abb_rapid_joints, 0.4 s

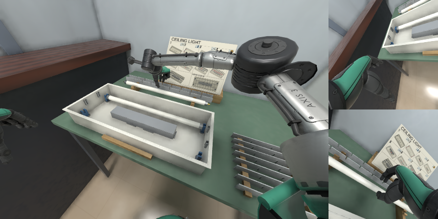R joints 117 24 -116 71 58 -77 94, 715 -209 135, 18 -17 -97, 74 -63 25, 35, tips 15 22 124, 24 71 125, 6 72 125, -10 40 66, -21 39 60. L joints 30 45 3 132 45 -105 27, 461 285 142, 0 0 -100, -100 0 0, 96, tips 15 12 123, 21 -106 124, 4 -106 125, -13 -107 122, -28 -104 102. Torso joints 199. Base. Head -19 31. Camera 165 -29 434, 70 -28 -65, -32 -95 6
T_ROB_R: MoveAbsJ [116.6,23.8,-115.6,70.8,57.9,-76.6,94.3], vmax, fine, tool0;
T_ROB_R: g_MoveTo 34.9;
T_ROB_R: Set_thumb [15.1,22.0,124.1];
T_ROB_R: Set_index [23.8,71.4,125.1];
T_ROB_R: Set_middle [6.4,72.4,125.2];
T_ROB_R: Set_ring [-9.9,40.2,65.9];
T_ROB_R: Set_little [-21.1,38.9,59.6];
T_ROB_L: MoveAbsJ [29.5,44.9,3.3,132.1,45.3,-104.7,27.2], vmax, fine, tool0;
T_ROB_L: g_MoveTo 96.0;
T_ROB_L: Set_thumb [15.0,12.0,123.1];
T_ROB_L: Set_index [21.1,-105.7,124.2];
T_ROB_L: Set_middle [4.0,-106.2,125.3];
T_ROB_L: Set_ring [-12.6,-106.9,121.5];
T_ROB_L: Set_little [-28.1,-104.4,102.2];
Set_torso [198.8];
Set_base [0.0,0.0,0.0];
Set_head [-19.0,31.1];

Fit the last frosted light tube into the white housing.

T_ROB_R: MoveAbsJ [114.3,23.4,-116.3,68.5,55.7,-74.2,94.8], vmax, fine, tool0;
T_ROB_R: g_MoveTo 35.0;
T_ROB_R: Set_thumb [15.0,21.8,123.9];
T_ROB_R: Set_index [23.9,71.3,125.1];
T_ROB_R: Set_middle [6.4,72.3,125.2];
T_ROB_R: Set_ring [-9.9,40.1,65.8];
T_ROB_R: Set_little [-20.9,38.8,59.7];
T_ROB_L: MoveAbsJ [29.5,44.9,3.3,132.0,45.3,-104.7,27.2], vmax, fine, tool0;
Set_base [-0.1,0.0,0.0];
